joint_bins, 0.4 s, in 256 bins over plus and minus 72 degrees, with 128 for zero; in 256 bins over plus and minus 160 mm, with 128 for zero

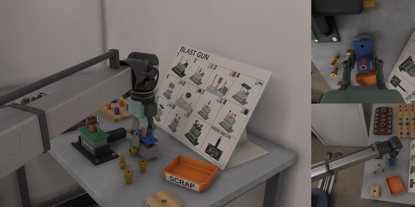R joints -23 92 274 274 0 -93 -66, 975 398 49, 0 0 -100, 100 -1 0, 40. Torso joints 604. Camera 447 -315 522, 58 72 -37, 78 -63 1

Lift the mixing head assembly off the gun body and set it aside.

128 128 128 128 128 128 128 79 128
